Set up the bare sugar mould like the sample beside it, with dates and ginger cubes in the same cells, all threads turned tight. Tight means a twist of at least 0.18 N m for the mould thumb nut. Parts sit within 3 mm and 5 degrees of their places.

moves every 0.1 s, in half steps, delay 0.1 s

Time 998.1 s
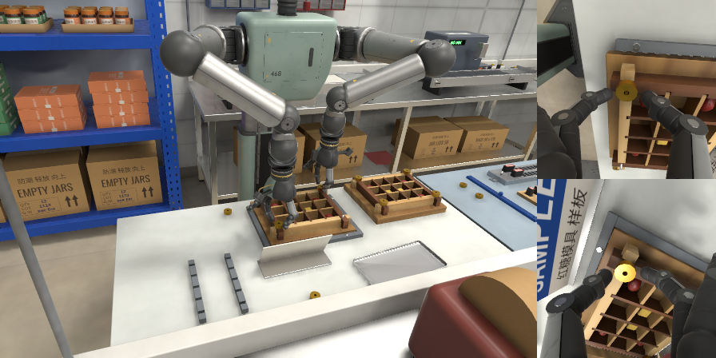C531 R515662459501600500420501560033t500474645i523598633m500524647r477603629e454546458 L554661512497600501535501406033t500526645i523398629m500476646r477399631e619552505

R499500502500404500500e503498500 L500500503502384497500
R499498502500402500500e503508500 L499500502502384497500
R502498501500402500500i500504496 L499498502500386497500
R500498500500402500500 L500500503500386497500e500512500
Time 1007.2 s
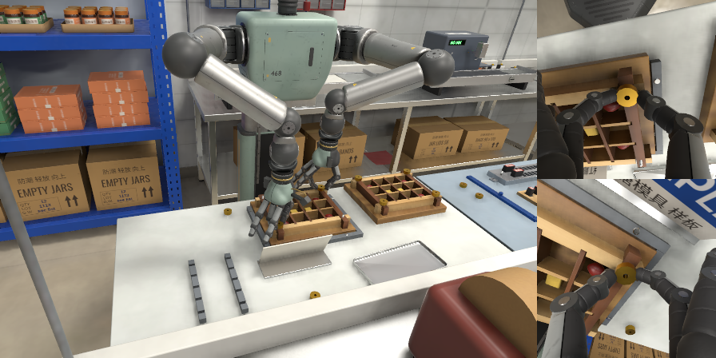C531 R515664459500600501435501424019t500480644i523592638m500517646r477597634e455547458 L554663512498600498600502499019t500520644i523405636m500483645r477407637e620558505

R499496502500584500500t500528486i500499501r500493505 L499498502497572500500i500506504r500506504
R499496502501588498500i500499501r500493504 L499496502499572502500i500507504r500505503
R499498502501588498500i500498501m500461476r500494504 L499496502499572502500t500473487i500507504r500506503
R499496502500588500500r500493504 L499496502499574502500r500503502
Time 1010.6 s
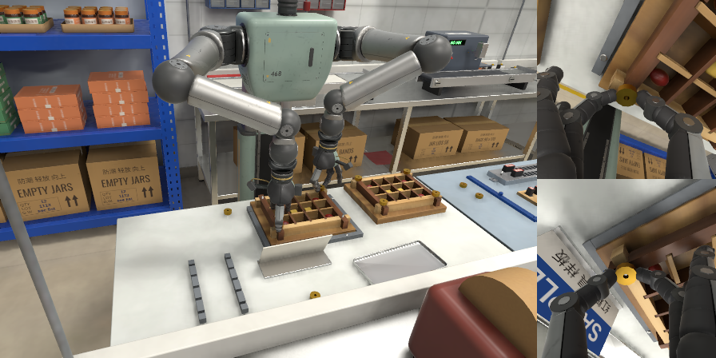C531 R515664459501600499509501600019t500480644i523583643m500517646r477579644e448563459 L554663512500600503427502432019t500519644i523422645m500483645r477422645e614549502

R500500503500520500500 L500500503500524500500
R499500502500522500500 L499500502500528500500
R499498502500520500500 L499500502500524500500
R499500502500514500500 L499500502499516502500
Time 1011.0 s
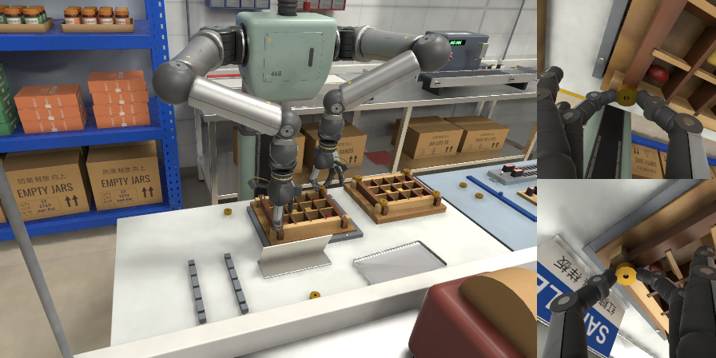C531 R515664459501600500521500598019t500480644i523583643m500517646r477579644e448563459 L554663512501600503417502445019t500519644i523422645m500482645r477422645e613548502

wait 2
Rt500521491i500504497m500469484r500499501 Lt500480491m500530485
Rt500507498i500502499m500488496r500499500 Lt500493498m500511497
Rt500499500i500501500m500500501r500500499 Lt500501500m500500501
Rm500500501r500501500 Lm500501500
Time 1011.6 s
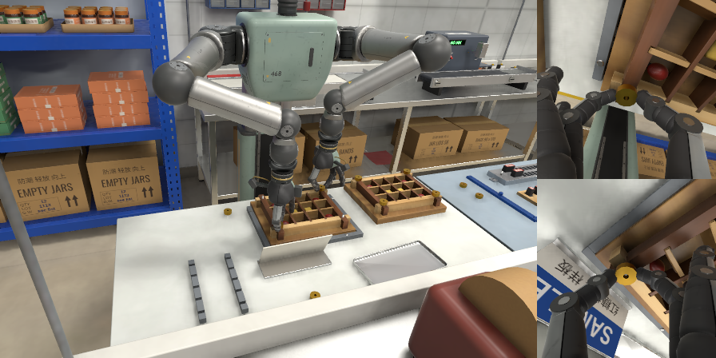C531 R515664459501600500525500597020t500480644i523583644m500518646r477578645e448564459 L555663512500600503415502448020t500520644i523422645m500482646r477422645e614548502

Rt500499500m500500499r500501500 Lt500501500m500500499
Rt500499500m500500499 Lt500501500
Rt500497500i500503498m500503499r500504498 Lt500503500m500499499
R500498503t500495500m500505500 Lt500504500m500498500
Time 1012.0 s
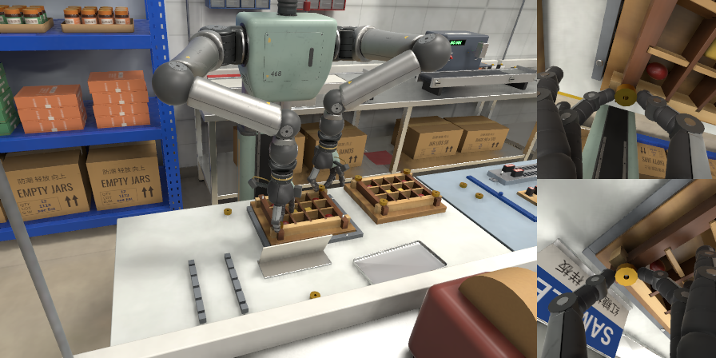C531 R515664459500600500525500597025t500478644i523584643m500520646r477579645e448564459 L554663512500600503414502448024t500521644i523422645m500479646r477422645e613548502

Ri500502499m500505500 Lt500505500
Rt500498500i500505497m500503500r500506497
Ri500505497m500501500r500506497
Ri500508494r500511493 Lm500501500
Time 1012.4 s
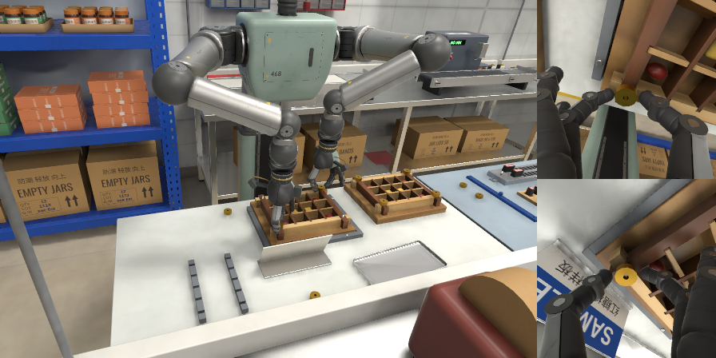C531 R515664459500600500525500597033t500474645i523589640m500525646r477585642e448564459 L554663512500600503414502449029t500524644i523422645m500478646r477422645e614548502

Rr500511492
Rr500511492
Ri500510492r500509493
hold
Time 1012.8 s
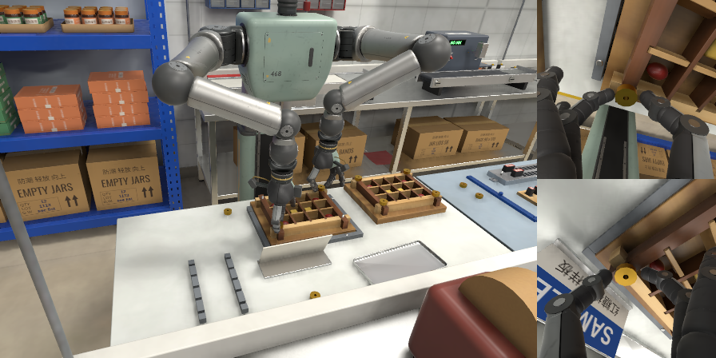C531 R515664459501600500525500597033t500474645i523592638m500525646r477598633e448564459 L554663512500600503414502449029t500525644i523422645m500478646r477422645e614548502

Lt500501501
R500496503 L500496503m500499500
R500480503i500502498r500501499e504476498 L500482503t500500501
R498462503e502456497 L506466502i500493497r500493497
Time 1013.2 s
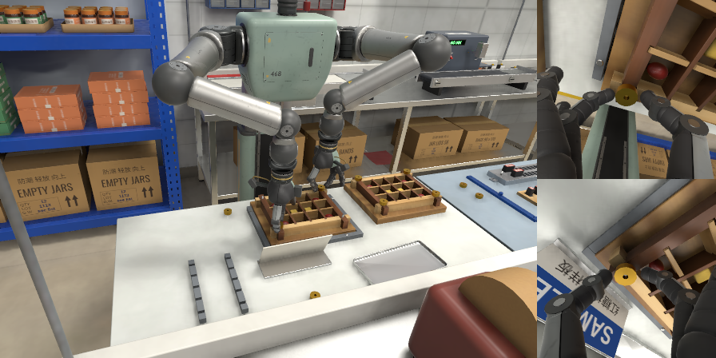C531 R515664459501600500525500597033t500474645i523601630m500525646r477602630e448564459 L554662512500600503414502449030t500526644i523422645m500478646r477422645e614548502

R488458506498498499500e487460501 L523462502498498499500i500486492m500498500r500486492e521460518
R473462513500488500500t500498500i500503497m500502500 L545466506498494499500t500501500i500486492m500498501r500486492
R458466517500458500500 L566468504498482499500i500487491m500498501r500487491
R452474522499428502500 L584470504498470499500i500489492r500489492
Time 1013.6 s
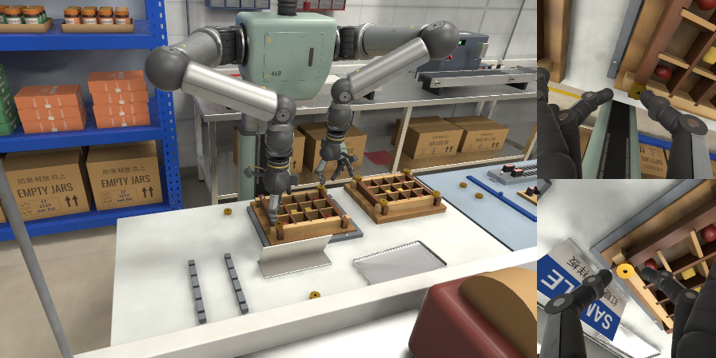C531 R511655461501600499517500598035t500473645i523600631m500526646r477602629e444555459 L561655512501600502416502445032t500526645i523409638m500476646r477409638e619540506

R449476522500410503500 L601470507498458499500i500491493m500499500r500491493e610500597
R452478522500404503500 L610472508498450499500i500494495r500494495e621522620
R452480522500402500500 L615472509498448499500i500496497e607522632
R449482522500402500500 L616472507498446499500
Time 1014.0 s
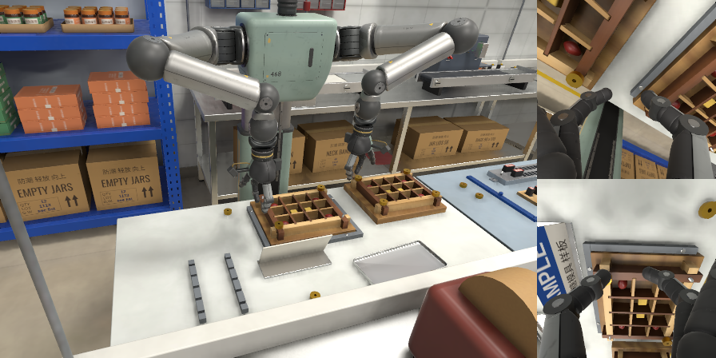C531 R500650465501600500451500587037t500472645i523600631m500527646r477602629e434551462 L584648513501600501439501421034t500526645i523399630m500475646r477399630e642540527

R448482521499402502500e458480521 L610472506500446497500r500499499
R448482521500402503500 L608470504500448497500
R448482521502412501500 L605472505500452497500
R450484521502428501500 L597478506500460497500
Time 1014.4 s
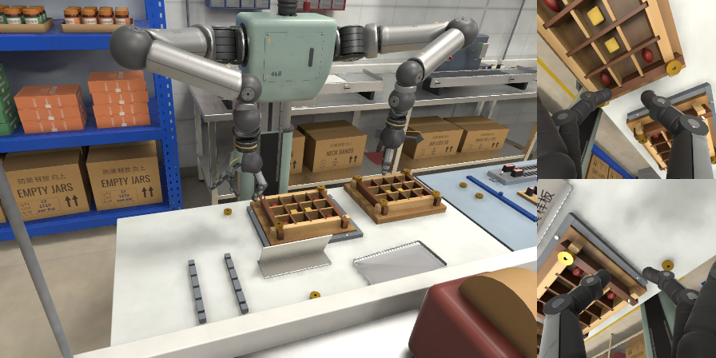C531 R489646470500600500405500532037t500472645i523600631m500527646r477602629e423547468 L609642514501600500475500403034t500527645i523397629m500475646r477398629e658542556

R458486517499458502500 L582480503498474496500
R469490512499484502500 L565482503498488496500e506504546
R483494507 L548488502500496497500
L532492501
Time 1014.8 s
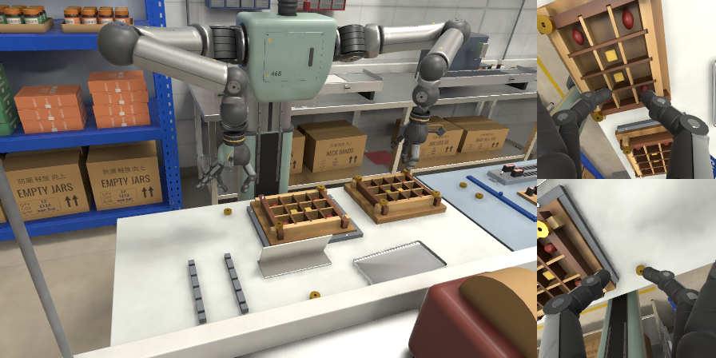C531 R481644473500600500400500505037t500472645i523600631m500527646r477602629e414546473 L626638514503600499492499400034t500527645i523397629m500475646r477398629e661545573

L516496502
L504496501
hold
hold
